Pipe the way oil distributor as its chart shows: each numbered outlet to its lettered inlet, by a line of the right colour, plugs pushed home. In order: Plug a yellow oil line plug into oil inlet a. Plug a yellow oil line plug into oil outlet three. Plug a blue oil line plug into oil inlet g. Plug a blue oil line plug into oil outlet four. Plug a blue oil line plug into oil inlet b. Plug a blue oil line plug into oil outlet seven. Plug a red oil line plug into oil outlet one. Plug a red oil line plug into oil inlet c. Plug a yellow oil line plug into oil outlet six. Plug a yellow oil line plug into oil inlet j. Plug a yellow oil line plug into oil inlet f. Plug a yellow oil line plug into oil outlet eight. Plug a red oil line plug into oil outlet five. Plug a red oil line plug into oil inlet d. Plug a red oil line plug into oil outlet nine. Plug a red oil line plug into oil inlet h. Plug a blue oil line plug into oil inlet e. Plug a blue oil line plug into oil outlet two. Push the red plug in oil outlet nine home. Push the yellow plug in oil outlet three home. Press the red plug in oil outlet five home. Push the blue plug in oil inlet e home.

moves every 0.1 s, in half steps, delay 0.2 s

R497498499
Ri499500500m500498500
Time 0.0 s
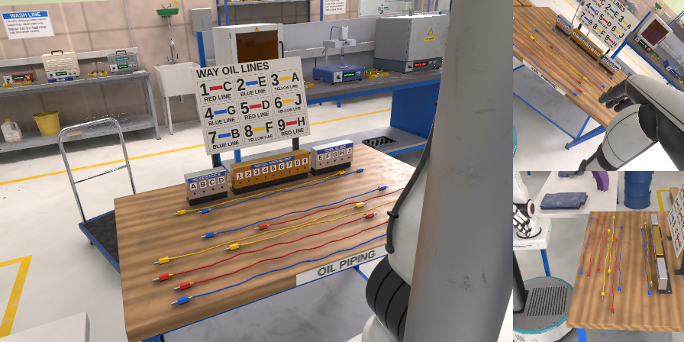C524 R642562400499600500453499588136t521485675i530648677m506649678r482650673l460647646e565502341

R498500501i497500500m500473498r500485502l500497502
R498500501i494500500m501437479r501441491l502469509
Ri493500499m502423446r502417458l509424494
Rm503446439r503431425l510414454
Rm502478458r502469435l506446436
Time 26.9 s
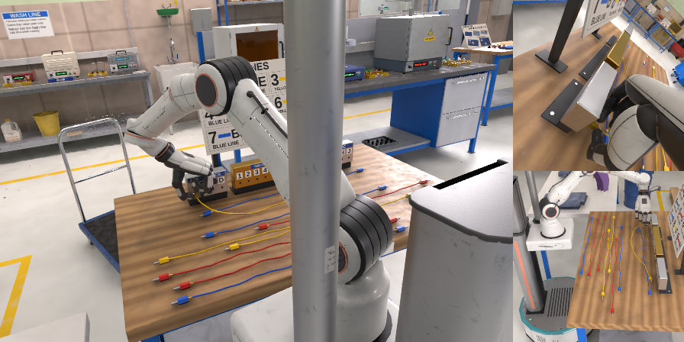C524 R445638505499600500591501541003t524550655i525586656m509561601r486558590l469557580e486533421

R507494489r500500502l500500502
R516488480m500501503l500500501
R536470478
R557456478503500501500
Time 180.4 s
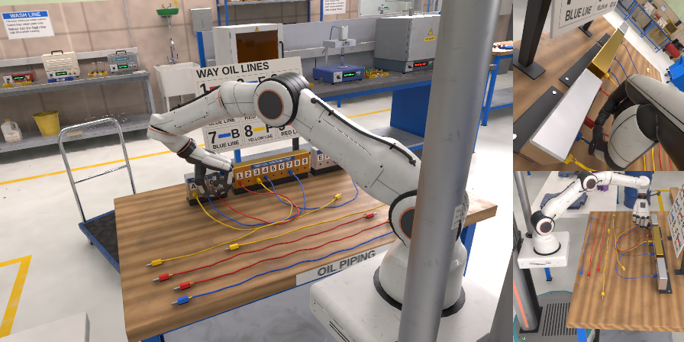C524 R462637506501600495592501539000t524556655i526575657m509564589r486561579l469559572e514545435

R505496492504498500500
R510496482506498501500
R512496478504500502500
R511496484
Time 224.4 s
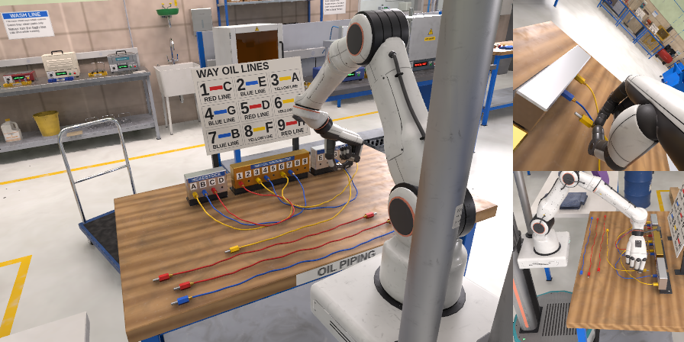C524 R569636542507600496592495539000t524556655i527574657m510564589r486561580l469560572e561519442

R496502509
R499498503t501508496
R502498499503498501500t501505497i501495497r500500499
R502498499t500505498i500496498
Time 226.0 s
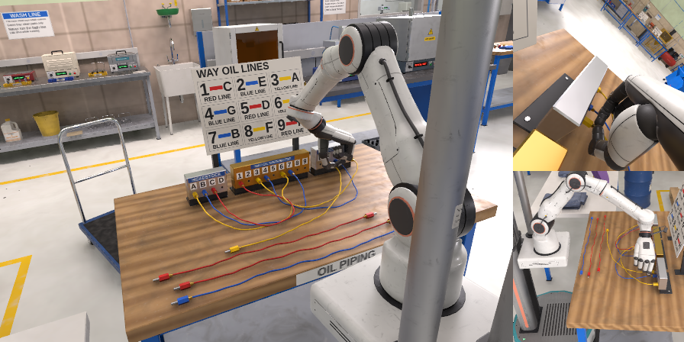C524 R566637550507600498592495540000t524556655i527574657m510564590r486561580l469559573e560523448

Rt501505497i501495497
hold
R500498500
R499500503t501506497
R498500508i501494497r500500499
R496498512t501508496i501493496m500500499
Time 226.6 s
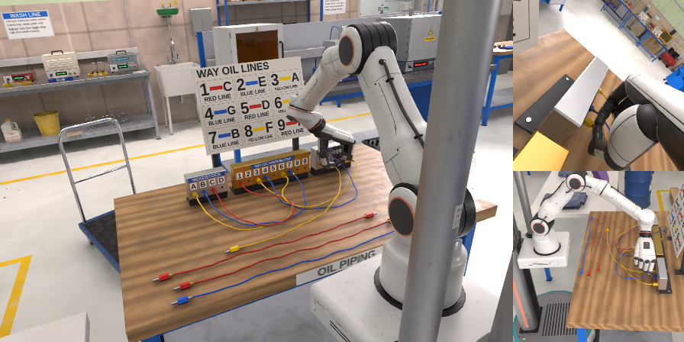C524 R566637550507600498592495540000t524556655i527574657m510564590r486561580l469559573e559524448

R496498512i501492496l500501499
R494496513t501510495i501491495
R495496515i502491495
R494496513
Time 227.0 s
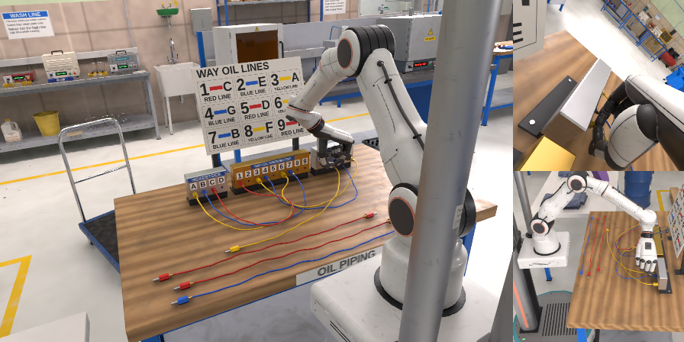C524 R565637552507600498592495540000t523556656i526574657m510564589r486561580l469560572e559525450

hold
hold
R498498504
hold
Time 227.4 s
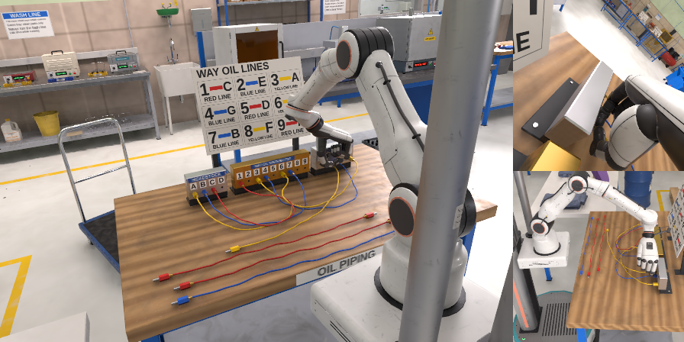C524 R565637553507600498592495540000t522556656i527574657m510564589r486561580l469560572e559526450

hold
Rt503509495i501492495m500500501r499500500l501499501
Rt503503497i500499497m499498507r499500504l502497504
Rt503496499i499507499m499498512r500495508l501498507
Rt503493500i499509500m499499513r500498507l501498507
Rt502493500i499509501m500500509
Rt501494500i499507501m500500503r500500503l500500502
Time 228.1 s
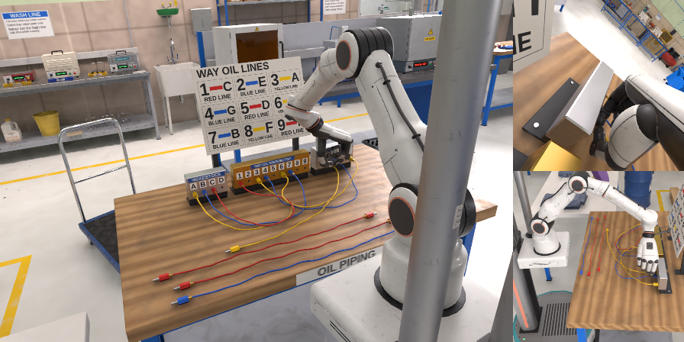C524 R564637554507600498592494540000t524554655i526578656m509561598r486558586l469557577e559526450

Rt500498499m500500502r500500503l500500502
Rt500501500r500500503l500500502
R502500496i499503502r500500503l500500502
R504500495t500501500i499503502r500500503l501500502
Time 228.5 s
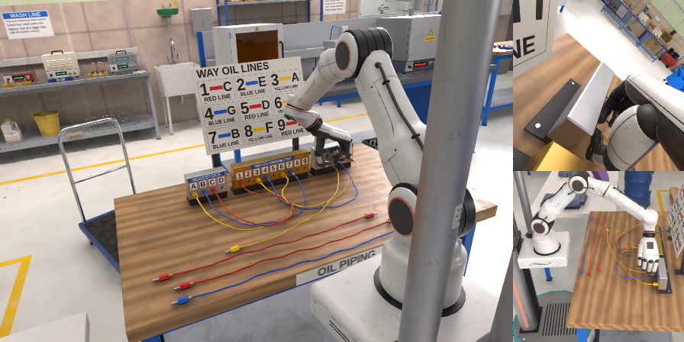C524 R564637554507600498592494540004t525548654i526584656m509561604r486558590l469556581e558526450

R505496485
R505486473r500500501l501499501
R494472457499494503500i500498500l500499501
R476460435499482503500i500497499
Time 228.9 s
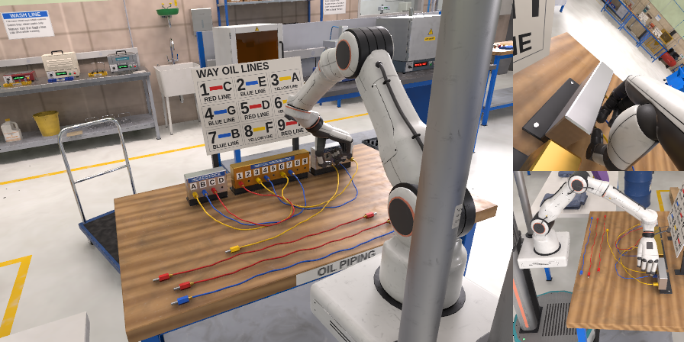C524 R565637552507600498592494540004t525549654i525587657m509562605r486558593l470556584e559524448

R457464421499472503500
R445480416499466506500
R439494418497464507500i500499500
R433498417497462507500
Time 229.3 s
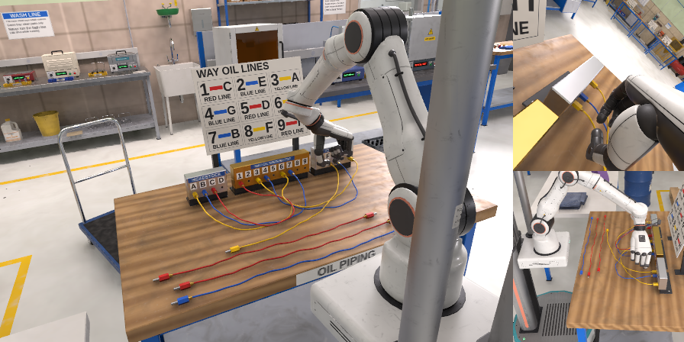C524 R558630538505600499584496554003t525549654i525585657m509561605r486558593l469555584e561512431

R433500417497462507500
R434500418496464505500
R434502421496464505500
R433502419495462508500
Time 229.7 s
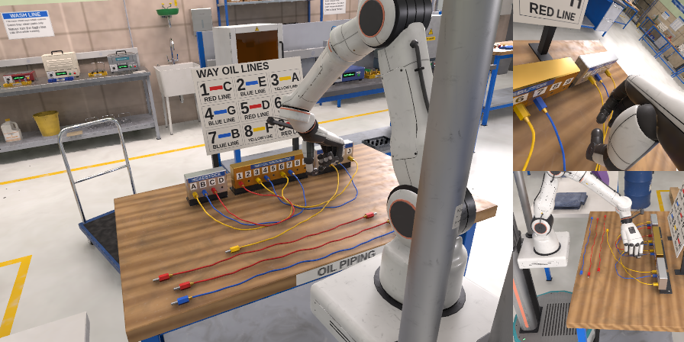C524 R543630520502600499565499576002t525549654i525585657m509561605r486558593l469555584e564505415

R433502419495462508500
R433502419494464506500
R433504419492462505500
R434504421493462507500
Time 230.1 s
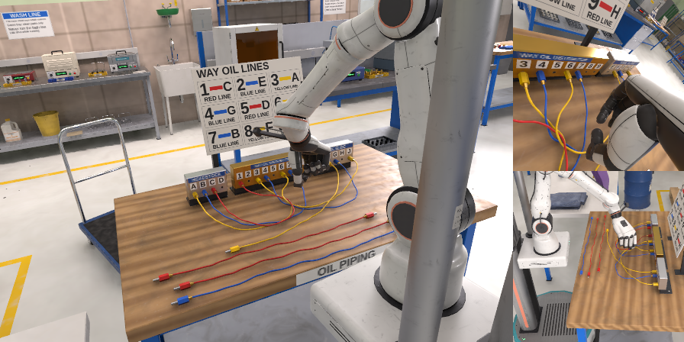C524 R528630502499600498541502591002t525549654i525585657m509561605r486558593l469555584e568502403

R432502418493462507500
R430502419493462504500
R432504422493462504500
R432504422492462505500
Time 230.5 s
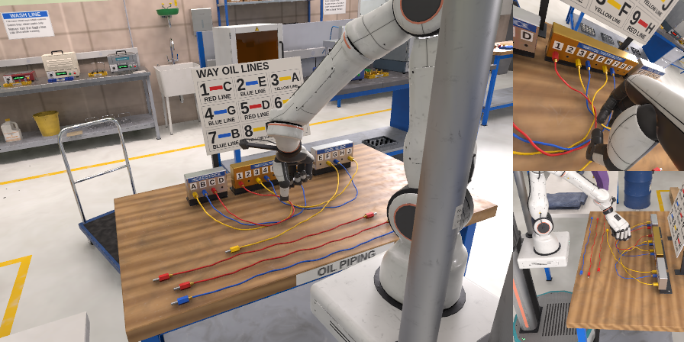C524 R512631484498600494513506599002t525549654i525585657m509561605r486558593l469555584e572501396

R433506419492462505500
R432512418492462505500
R436522425490464504500
R441534426492464503500
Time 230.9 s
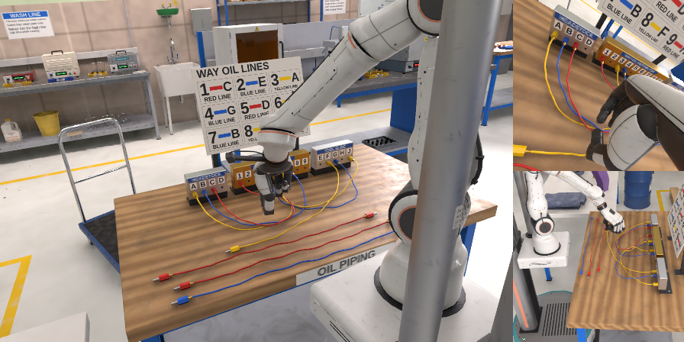C524 R498633466499600490484509598002t525549654i525585657m509561605r486558593l469555584e574501393

R455536441492472503500
R474530462495484503500
R488520481
R498510494
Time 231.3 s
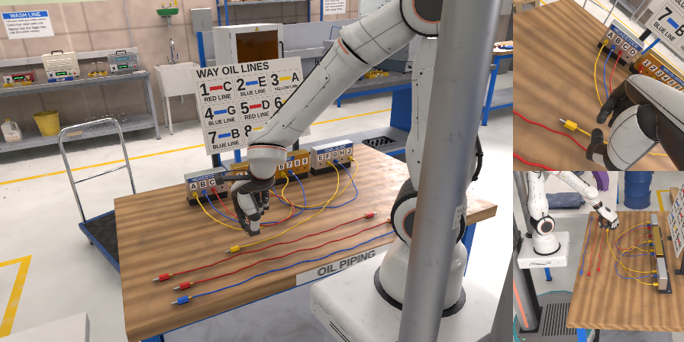C524 R486639451502599487462513592002t525549654i525585657m509561605r486558593l469555584e569502396

R500502500497500502500
hold
R501498502
hold
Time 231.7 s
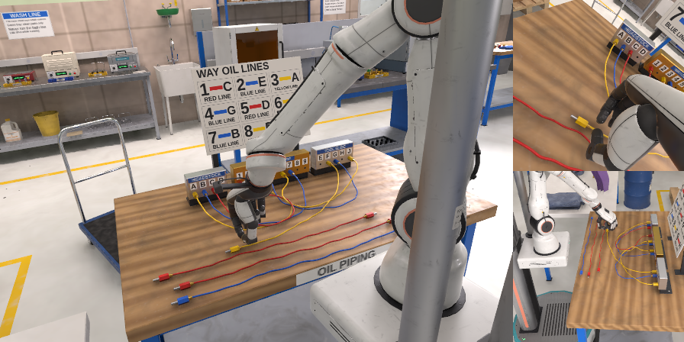C524 R485642450501599485460514591002t525549654i525585657m509561605r486558593l469555584e568502396

R500502500
R497510499
R494518499500498500500
R494528499
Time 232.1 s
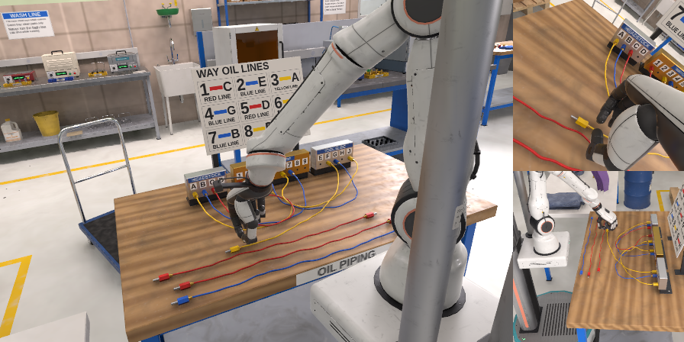C524 R485642450501599485461514591002t525549654i525585657m509561605r486558593l469555584e567502397

R496528498
R499520498501500502500
R502512499
hold
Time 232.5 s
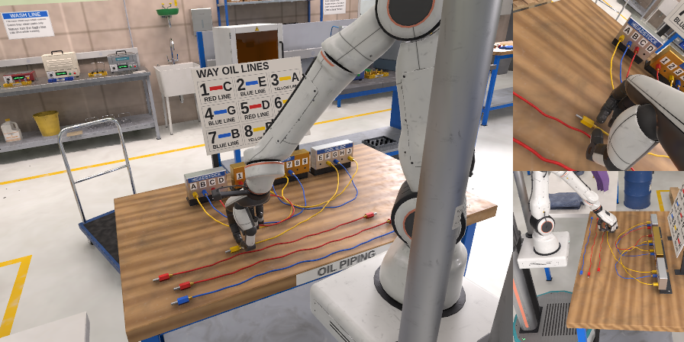C524 R484647449501599485460514590002t525549654i525585657m509561605r486558593l469555584e562503399

R502502499
hold
hold
R503498501t499502500i500497500
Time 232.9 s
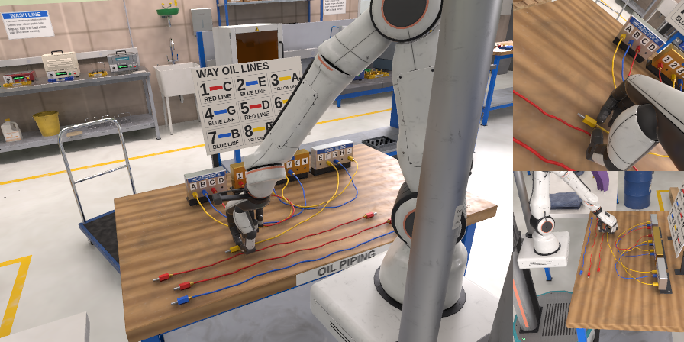C524 R483649449500599485460513591002t525549654i525584656m509561605r486558593l469555584e561503400

R503496501t500504500i501495500
Rt500504500
Rt500504500i500495500
Rt500503500i500495500
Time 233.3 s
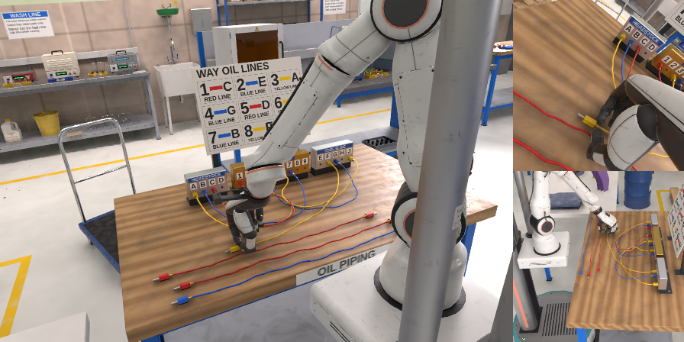C524 R484649449500599485460513590000t524552654i526581657m509561605r486558593l469555584e562503399

R502498499t500503500i500495500
Rt500503500i501496500
Rt500499500i500499499
R501494502t500502499i500497498m500501500r500500499l501500499
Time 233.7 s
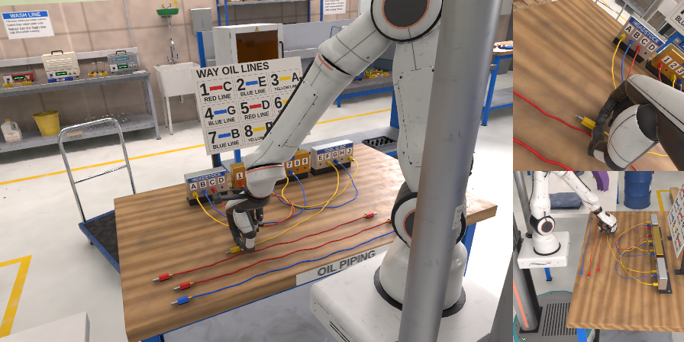C524 R484648449500599485460514590000t524555655i526577657m509561605r486558593l469555584e562503399

R501488502t501505497i501494496m500500496r500500496l501501496
R502478499t501508496i502492496m500500495
R502470499m500500495r500500496l501501496
R500464500t501508496i501492496m500500495r500500496l501501497
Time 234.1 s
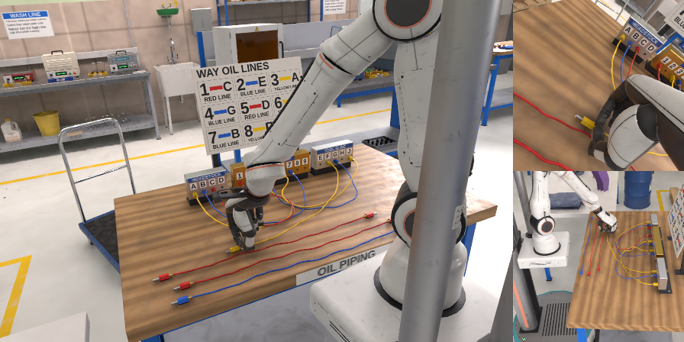C524 R484647449500599485460514591000t524555655i526576657m509562602r486558591l470556582e564502398

R501464502m500500496r500501496l501501497
R503478501t501509496m500500496r500501496l500501497
Ri502492495m500500496r500501496l500501497
R502500499m500500496r500501496l500501497
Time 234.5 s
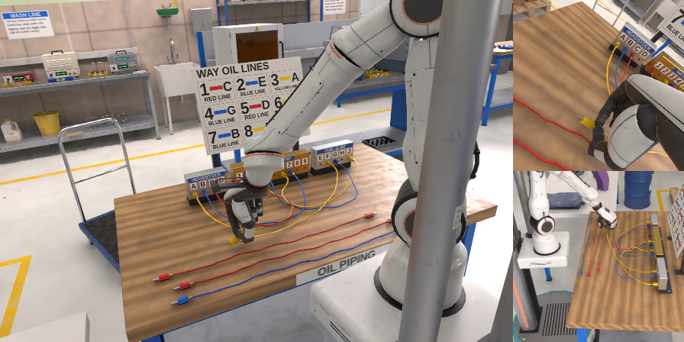C524 R483639449500599486460513591000t524555655i526575657m509562596r486558586l470557578e569502396

Rm500500496r500501496l500501497
Rm500501497l500501497
Rr499502498
R504500502m500502498r499502498
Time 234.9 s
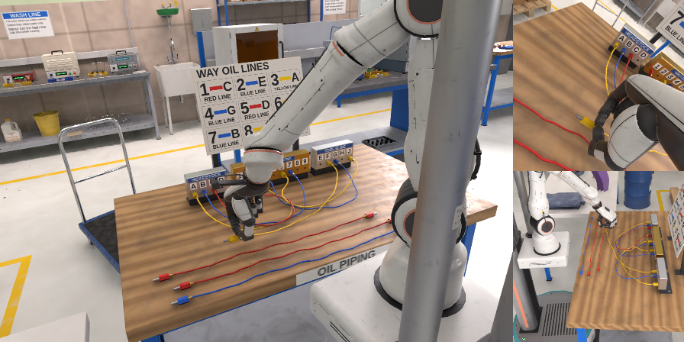C524 R484639449500599485460514590000t524555655i527575657m509562591r486559581l469559574e569502396

hold
hold
R501498502
hold
